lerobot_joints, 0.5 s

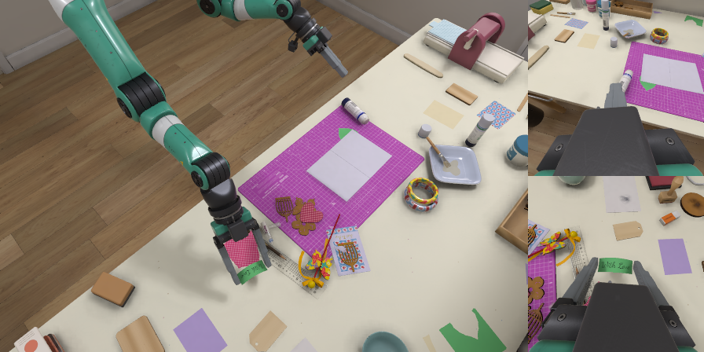R joints 25 38 53 -10 -53 16, 528 -484 63, 50 -39 -77, -61 -79 0, 67. L joints -2 17 90 10 -52 -3, 549 149 114, 80 -16 -57, -11 -99 13, 0. Torso joints 333. Base. Camera 665 -736 869, -21 51 -83, 93 38 0
{"right_j1.pos": 25.0, "right_j2.pos": 37.8, "right_j3.pos": 53.1, "right_j4.pos": -10.4, "right_j5.pos": -52.5, "right_j6.pos": 16.1, "right_grip.pos": 83, "left_j1.pos": -1.8, "left_j2.pos": 16.7, "left_j3.pos": 89.9, "left_j4.pos": 10.0, "left_j5.pos": -52.3, "left_j6.pos": -2.8, "left_grip.pos": 0, "t1.pos": 333.1, "forward.pos": 0.0, "left.pos": 0.0, "turn_left.pos": 0.0}

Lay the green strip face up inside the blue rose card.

{"right_j1.pos": 24.9, "right_j2.pos": 37.9, "right_j3.pos": 53.1, "right_j4.pos": -10.4, "right_j5.pos": -52.5, "right_j6.pos": 16.1, "right_grip.pos": 83, "left_j1.pos": -1.8, "left_j2.pos": 16.7, "left_j3.pos": 89.8, "left_j4.pos": 10.0, "left_j5.pos": -52.4, "left_j6.pos": -2.8, "left_grip.pos": 0, "t1.pos": 333.1, "forward.pos": 4.0, "left.pos": 13.5, "turn_left.pos": 0.0}
